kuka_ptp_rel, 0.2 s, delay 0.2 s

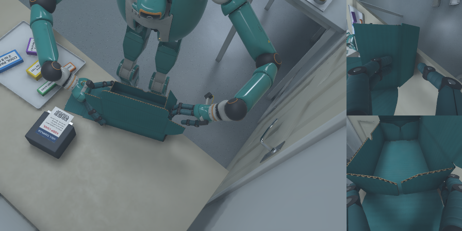R joints 57 37 -44 77 111 -61 20, 506 1 879, -7 86 -50, 100 9 1, 126, tips 0 -91 136, 12 77 144, -12 76 145. L joints 38 63 -15 93 105 -83 -61, 473 267 936, 7 -68 -73, -8 73 -68, 51, tips 0 36 146, 12 -32 146, -12 -33 146. Torso joints 473. Base. Camera 992 248 1963, -45 0 -89, -34 93 17

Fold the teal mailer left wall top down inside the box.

R: GRIP(125.8)
R: SET_thumb({thumb_x 0.0, thumb_y -3.5, thumb_z -1.4})
R: SET_index({index_x 0.0, index_y 6.2, index_z -2.1})
R: SET_middle({middle_x 0.0, middle_y 4.9, middle_z -1.6})
L: PTP_REL {A1 0.27, A2 -0.99, A3 -1.07, A4 0.16, A5 -1.26, A6 0.59, A7 0.27}
L: GRIP(54.4)
L: SET_index({index_x 0.0, index_y -1.0, index_z 0.7})
